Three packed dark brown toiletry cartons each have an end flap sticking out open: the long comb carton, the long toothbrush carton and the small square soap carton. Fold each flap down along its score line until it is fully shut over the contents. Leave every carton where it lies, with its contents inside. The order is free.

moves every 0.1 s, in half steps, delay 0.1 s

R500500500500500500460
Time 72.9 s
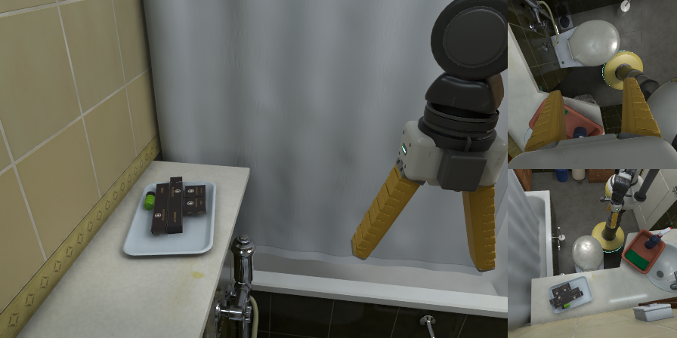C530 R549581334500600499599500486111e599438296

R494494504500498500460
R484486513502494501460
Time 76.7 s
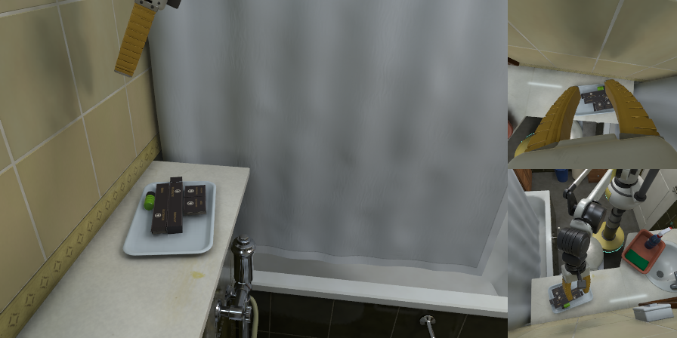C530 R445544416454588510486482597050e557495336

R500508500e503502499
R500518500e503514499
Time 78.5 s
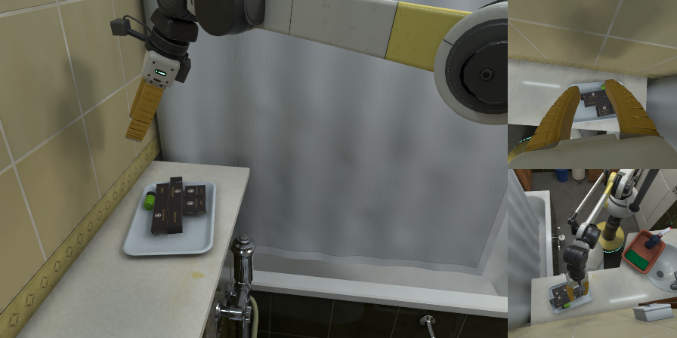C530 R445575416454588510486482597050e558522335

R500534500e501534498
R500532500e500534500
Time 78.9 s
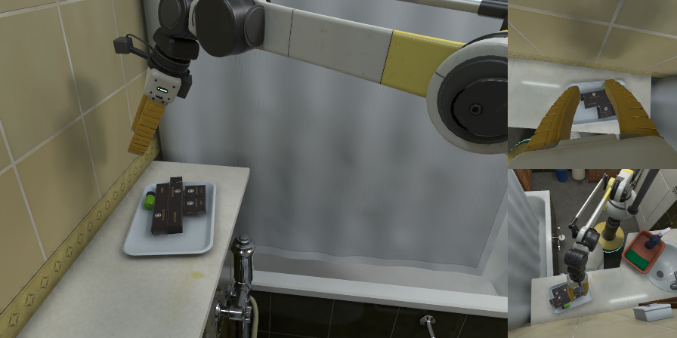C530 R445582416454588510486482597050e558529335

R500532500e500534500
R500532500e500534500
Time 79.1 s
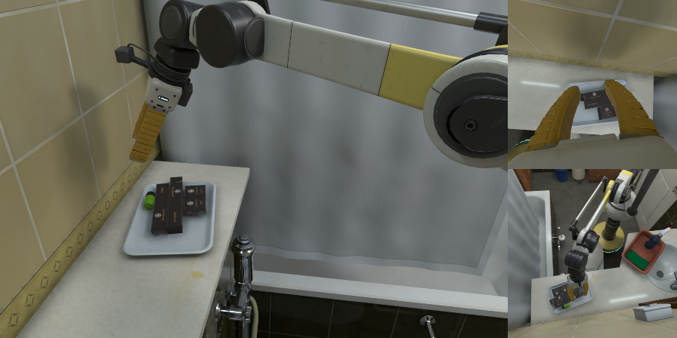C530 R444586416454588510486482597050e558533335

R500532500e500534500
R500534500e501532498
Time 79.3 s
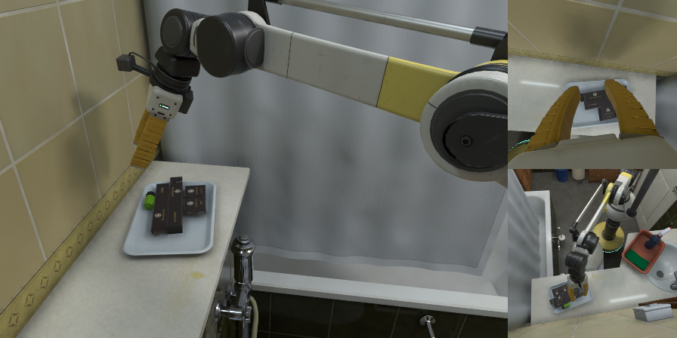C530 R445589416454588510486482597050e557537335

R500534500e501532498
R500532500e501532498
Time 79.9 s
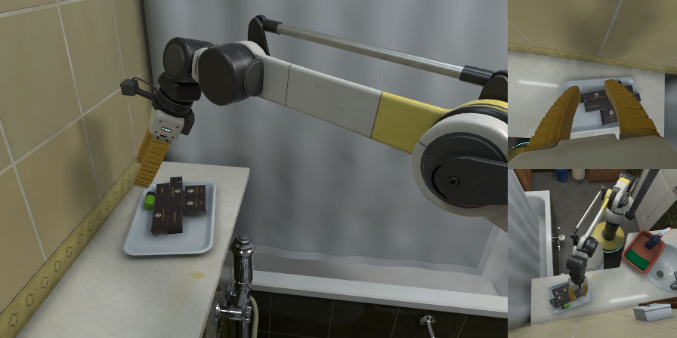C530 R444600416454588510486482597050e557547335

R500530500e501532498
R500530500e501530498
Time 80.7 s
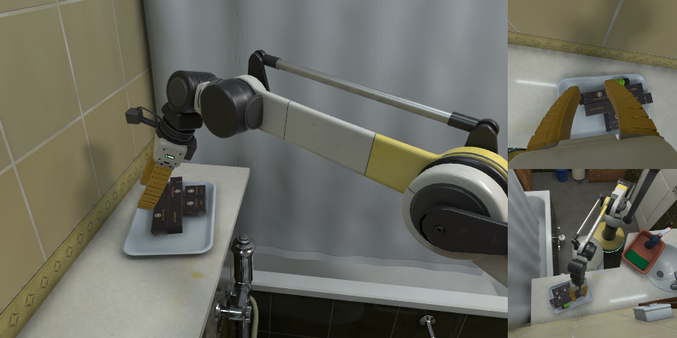C530 R445613416454588510486482597050e558561335

R500506500e500508500
hold
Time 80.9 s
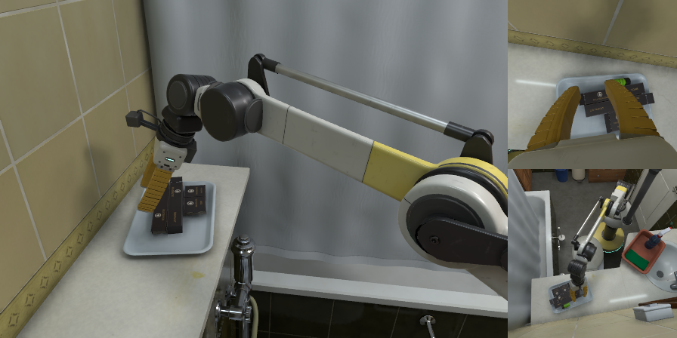C530 R445614416454588510486482597050e557564335

hold
hold
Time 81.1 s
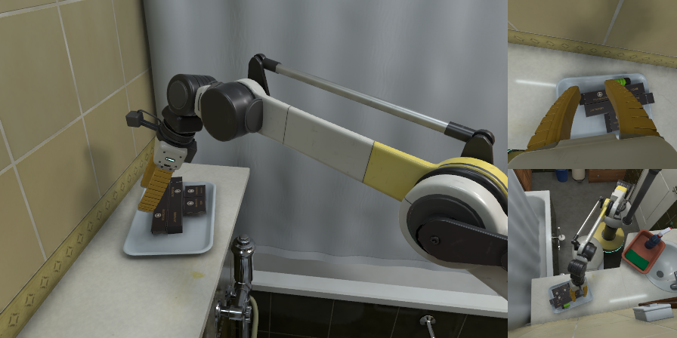C530 R445614416454588510486482597050e557564335

hold
R502508501
R503520499501500498500
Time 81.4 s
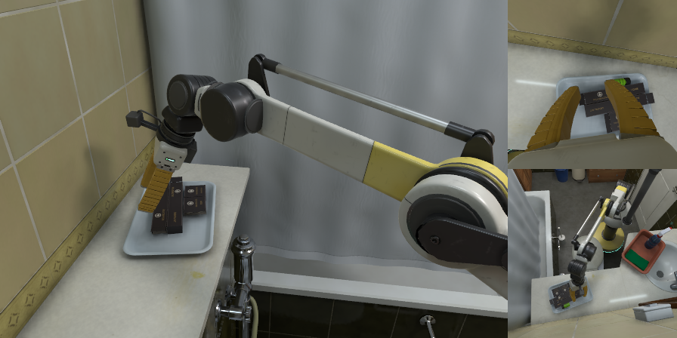C530 R445614416454588510486482597050e557564335

R504536500501500496500
R503548499502500494500
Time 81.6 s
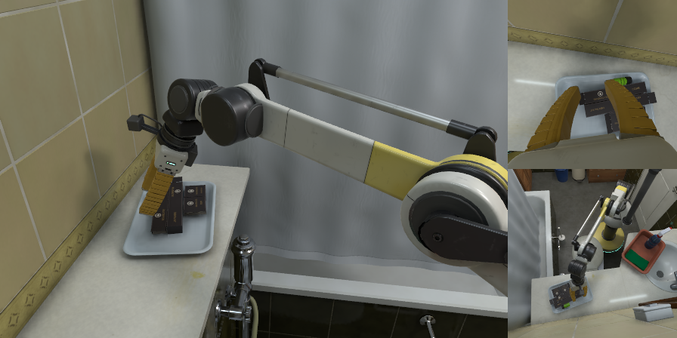C530 R445617415455589510486481597050e558563335

R502548501
R502542501499500497500
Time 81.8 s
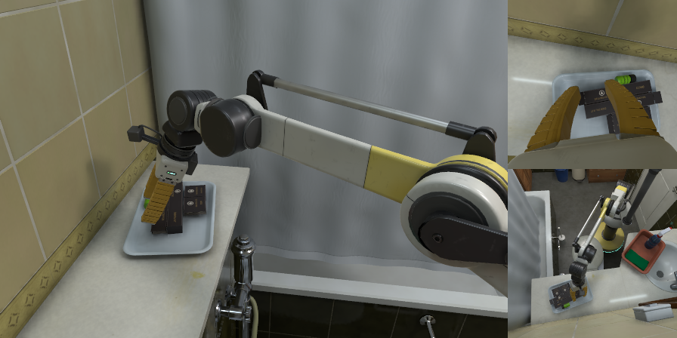C530 R445622416457589511485481597050e557563335

R502534501
R499528502
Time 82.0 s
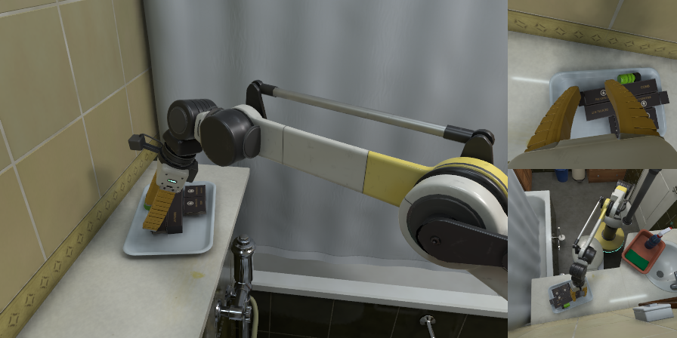C530 R446627416457590511485481597050e557564335

R499520502
R500514504
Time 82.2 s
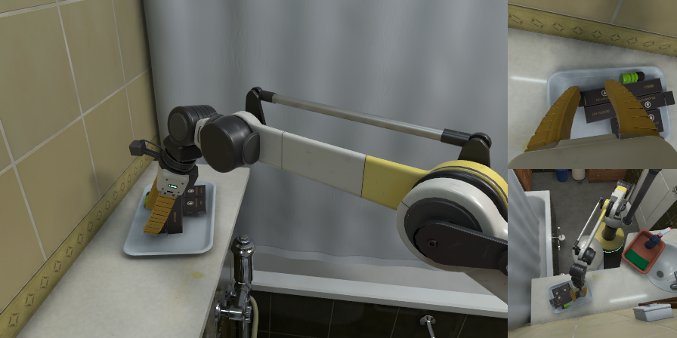C530 R445629416457590511485481597050e557565335

R500512506
R499510504
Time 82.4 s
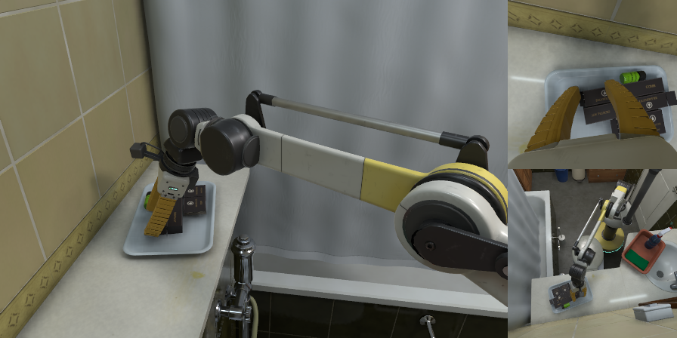C530 R445631416457590511485481597050e557567336

R499506502
R499504502500500500490
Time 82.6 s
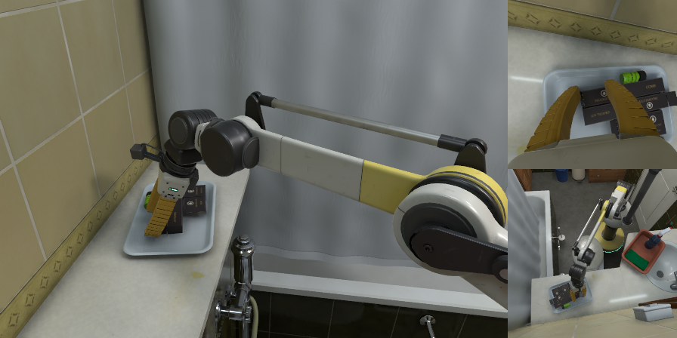C530 R445631417457590511485481597050e557568336

R499504502500500500491
hold
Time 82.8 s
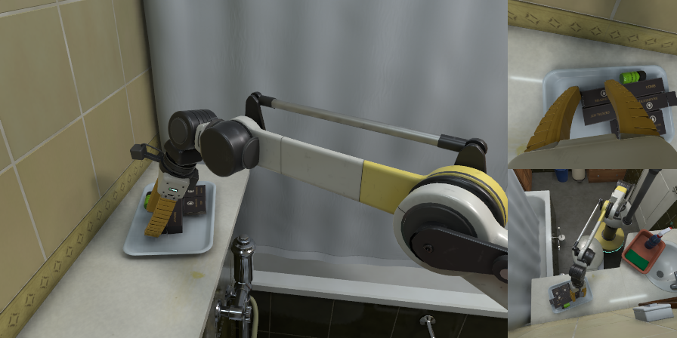C530 R445631417457590511485481597050e557568336

hold
hold
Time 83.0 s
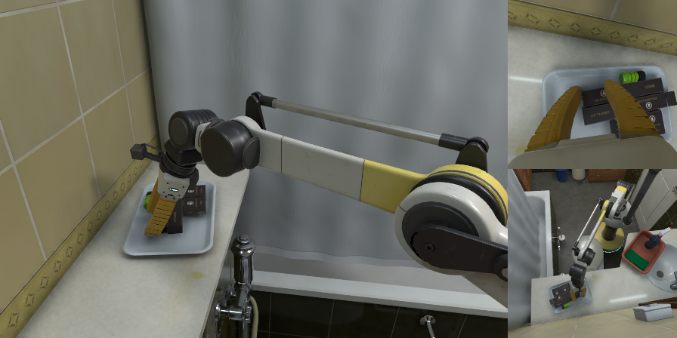C530 R445631417457590511485480597045e557567336

hold
R500506500498500499497
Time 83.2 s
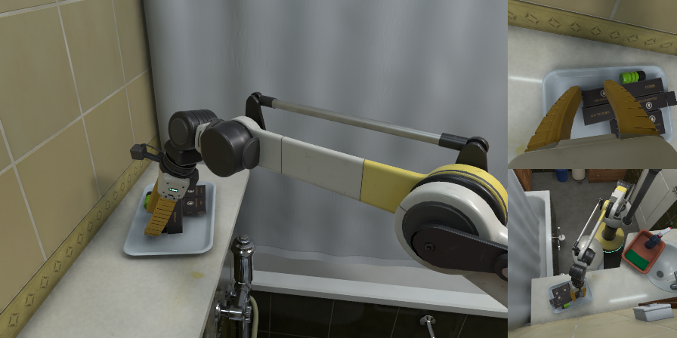C530 R445631417457590511485480597045e557567336

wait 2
R500500500508500501508
R499496497515500501500
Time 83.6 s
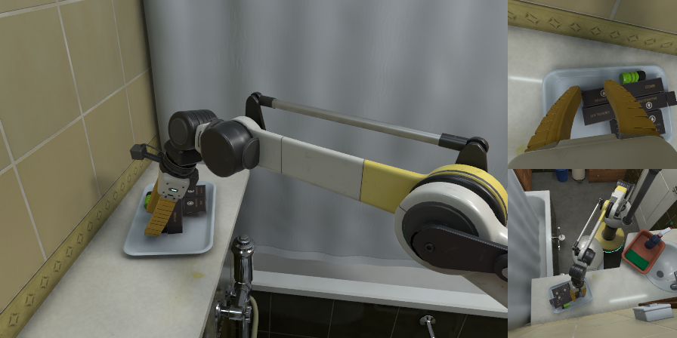C530 R445631417457590511485480597045e557567336

R500492494510500502500
R502488494504500501500
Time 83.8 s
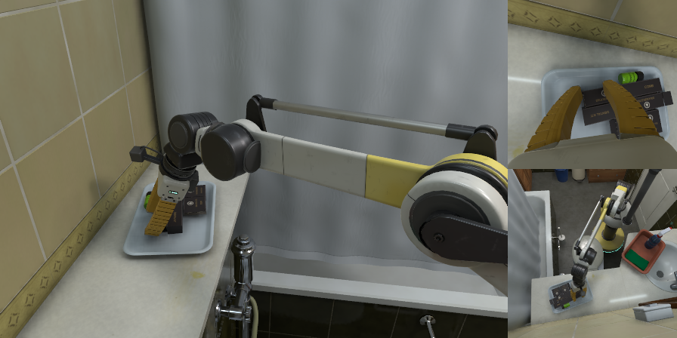C530 R445631417456588516485475596042e557562334

R503478497
R506466500500500500484
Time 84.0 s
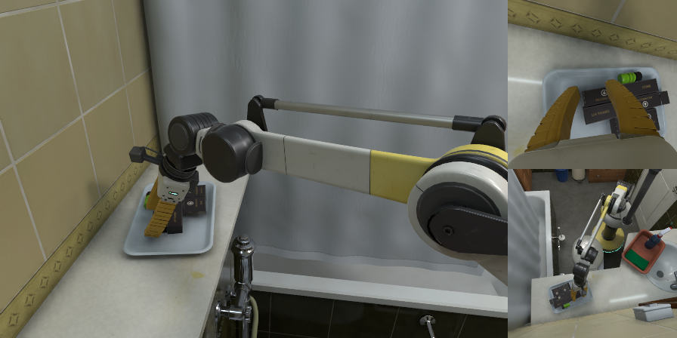C530 R446630416456588518486473595053e558559333

R520458514497502497500
R538456529495502496500
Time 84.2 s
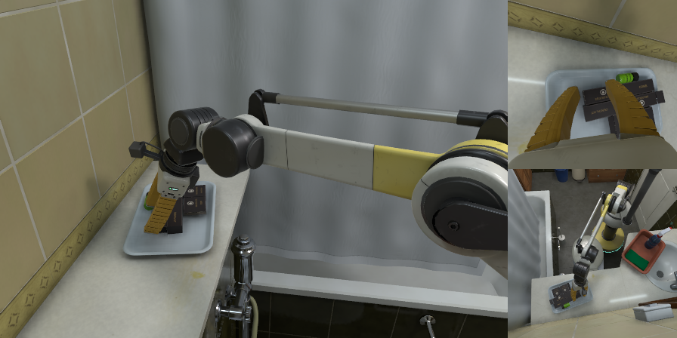C530 R446626416456588518486473595053e559557332

R553466546493502497500
R560480555491502496500
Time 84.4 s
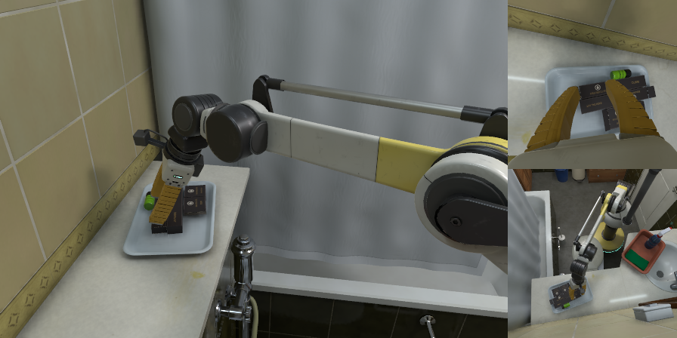C530 R450621419458589517486475596047e560557334

R555494553491502496500
R548504544493502495500
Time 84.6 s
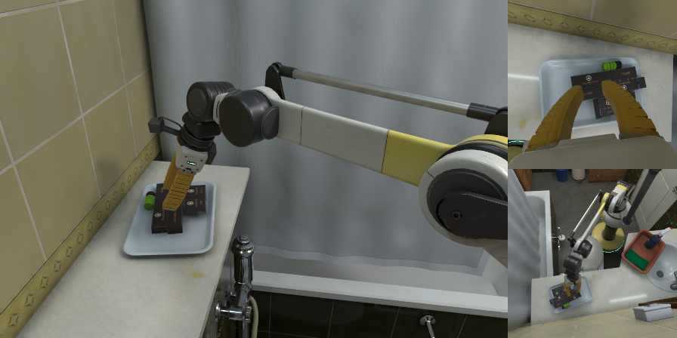C530 R456619425459590514486479597038e562559337

R534508530
R518510515498500499500
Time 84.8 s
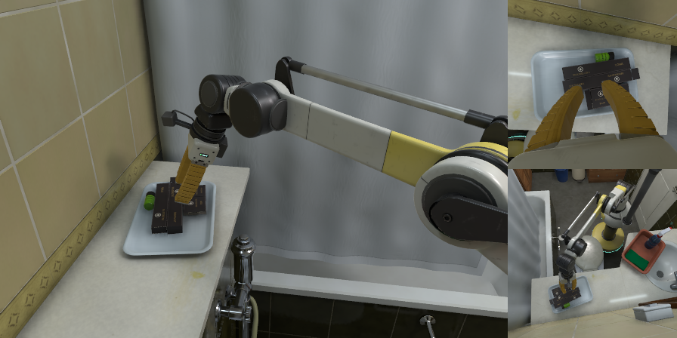C530 R462619430460591512487482597038e564562341

R508508507
hold
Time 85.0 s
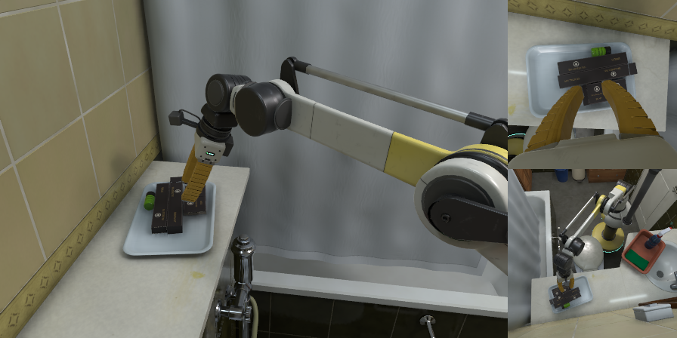C530 R464620431461591511487482598038e564563342

hold
hold
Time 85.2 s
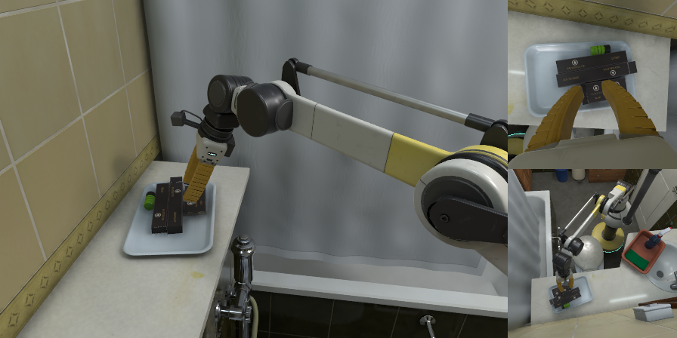C530 R464620432461591511487483598038e565564342

hold
R502508501501500498500
R504520500
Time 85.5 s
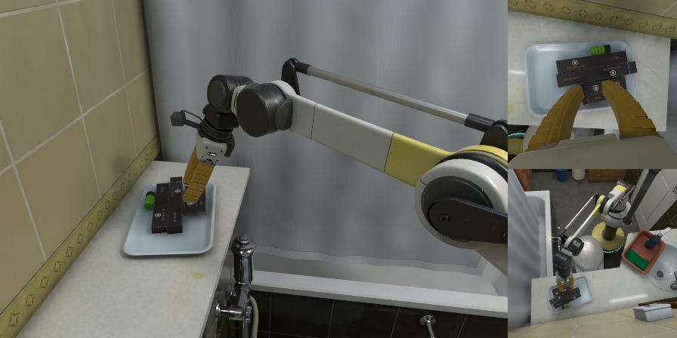C530 R464620432461591511487483598038e564564342

R504532500501500498500
R504536501
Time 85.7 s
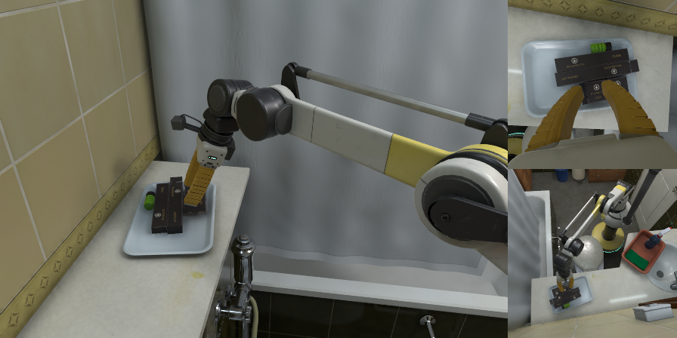C530 R465623432461592511486482597038e565563342

R501534503
R501526503
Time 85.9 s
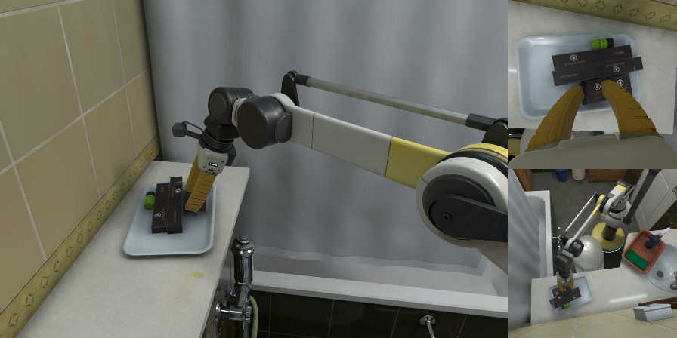C530 R465627432462592512486482597038e565563342

R501516503
R500512504
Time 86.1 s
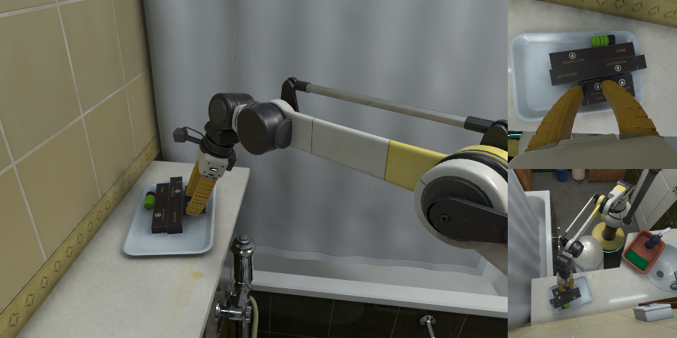C530 R465630432462592511486482597038e565564342

R500510504
R499508504
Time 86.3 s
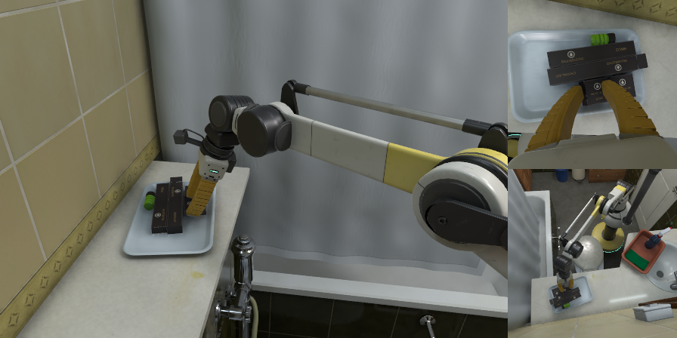C530 R465631433462592511486482597038e564565343

R499506502
hold
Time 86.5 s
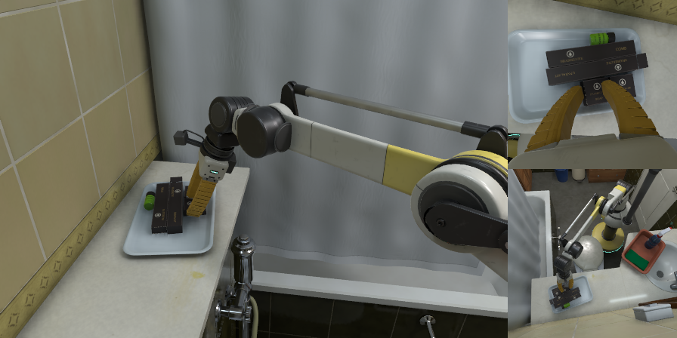C530 R465631433462592511486482597038e564566343

hold
R500504500499502497491
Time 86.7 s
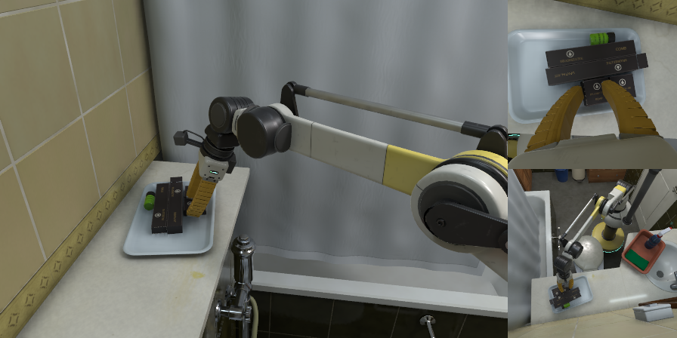C530 R465631433462592512486482597038e564566343

hold
R499504502500500500500
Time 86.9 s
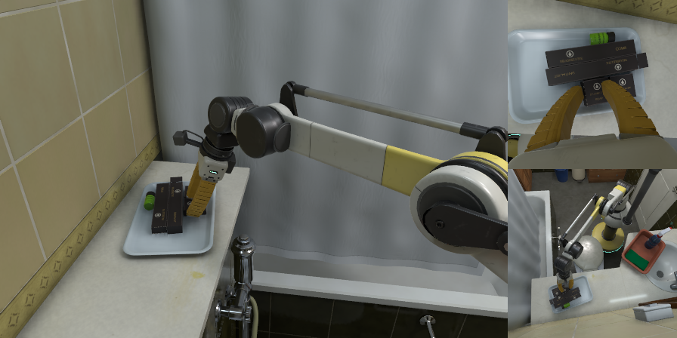C530 R465631433463592512487482598038e564566343

hold
hold
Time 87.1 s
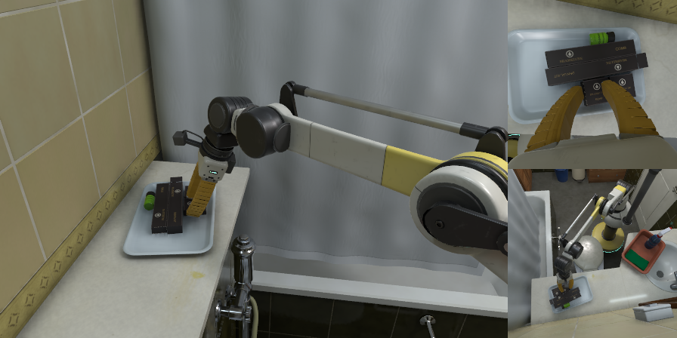C530 R465631433462592512487482597035e564566343

hold
hold
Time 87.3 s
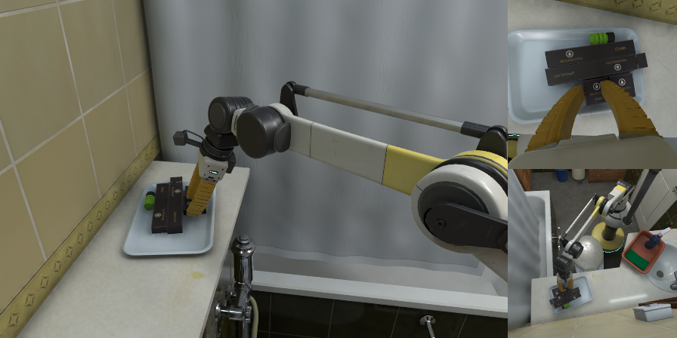C530 R465631433462592512487482597033e564566343

hold
R498500499510500502508
R499494497520500503500
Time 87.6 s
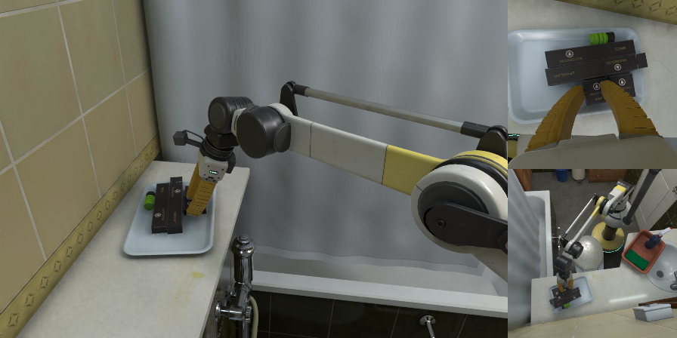C530 R465631433462592512487482597033e564566343

R500490494516500502500
R502488494506500500500
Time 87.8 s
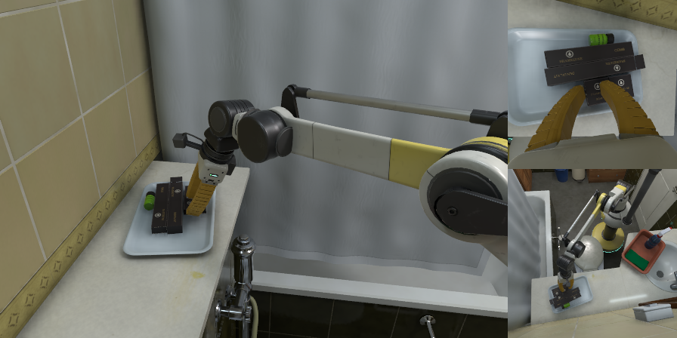C530 R465631433461590519487474596030e565558340

R500474500
R496460505499502502494
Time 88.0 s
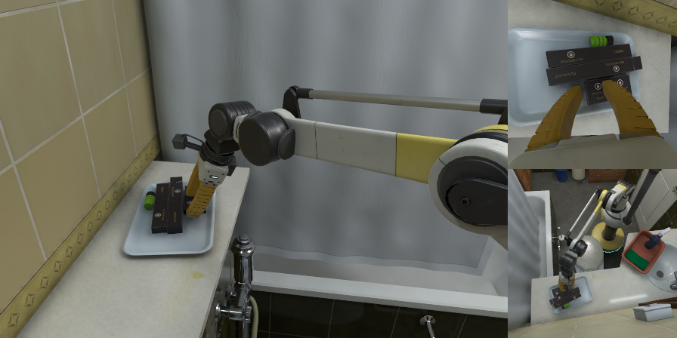C530 R465630433461589522487471595041e566555338

R490460515494508510500
R486466527490514520500
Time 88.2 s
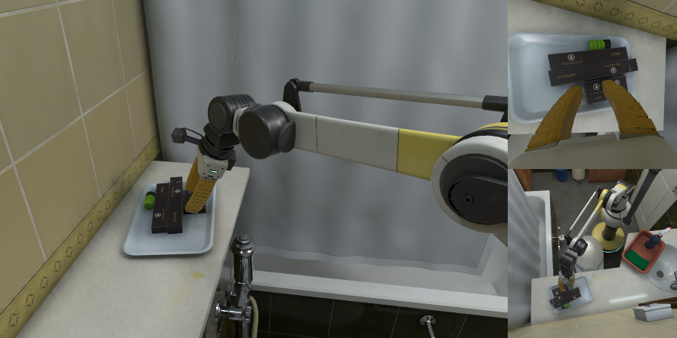C530 R465625433461589522488472595041e566555338

R483476532487518527500
R482482530487520529500
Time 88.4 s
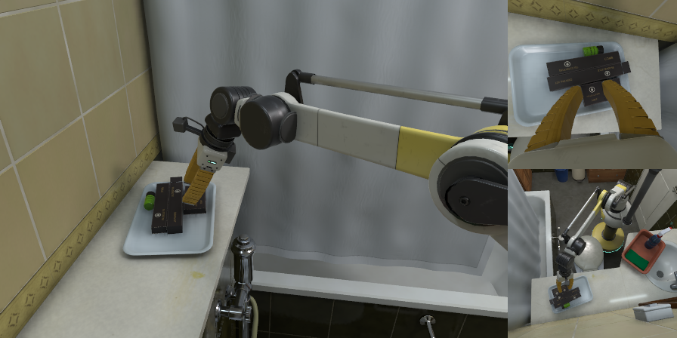C530 R463622436456587520495475597040e566557340

R482488530485522528500
R482490530485520528500
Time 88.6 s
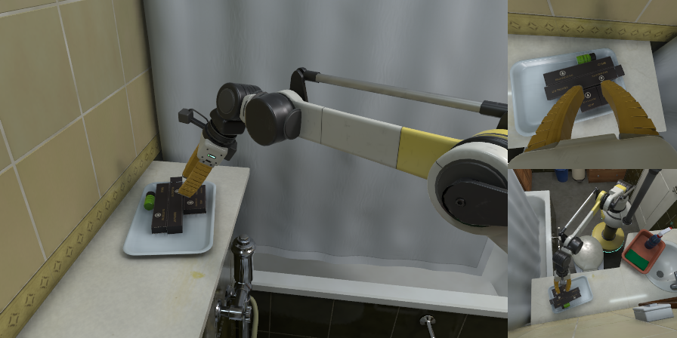C530 R461620439448583520504480598036e567558342

R482492530487520529500
R484494530487520529500
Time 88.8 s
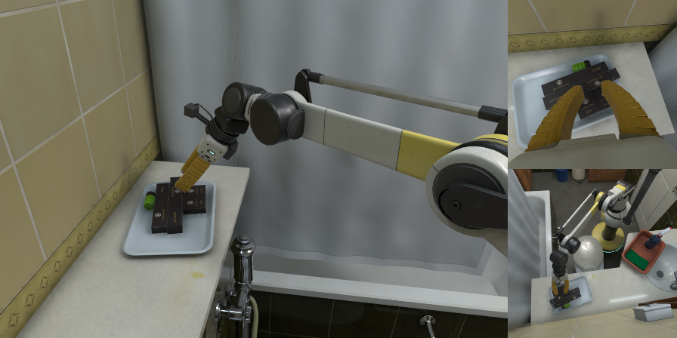C530 R459619442442579519514486598036e568561344

R484494530487520529500
R482496531487520529500
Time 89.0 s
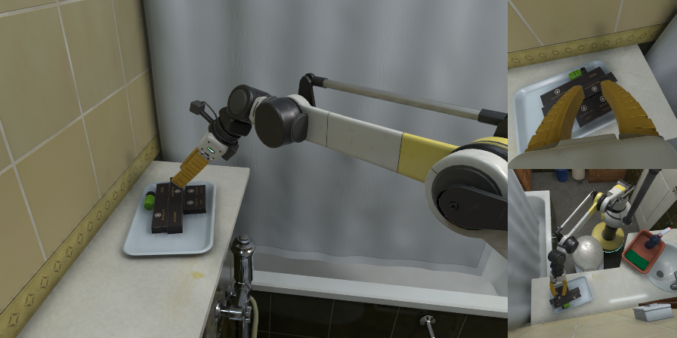C530 R458618445435574520522493597036e569562345

R482496531487520529500
R483498534487520527500
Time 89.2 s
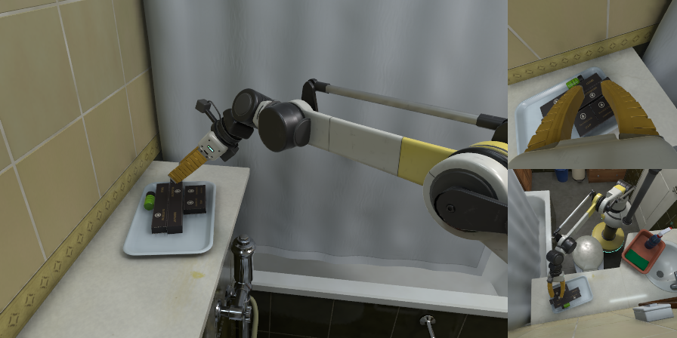C530 R456617448429568521530501595036e569565347

R483502532488518525500
R482504530489516524500
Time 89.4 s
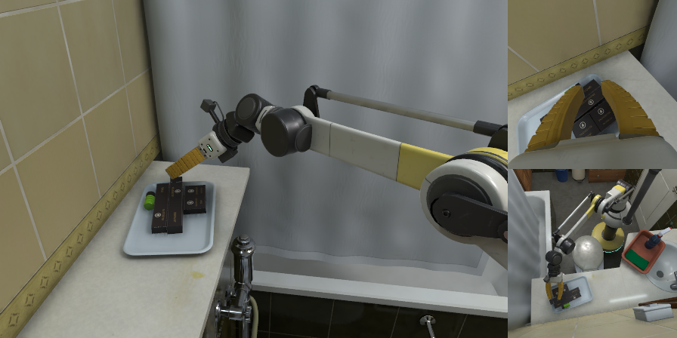C530 R454617452425561524536509593036e570568348

R486506525491512518500
R492506514496508511500
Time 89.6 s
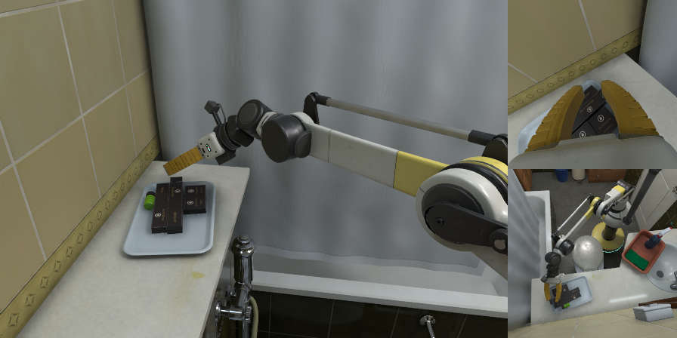C530 R452617455421556526541517590036e569572350

R497504507
hold
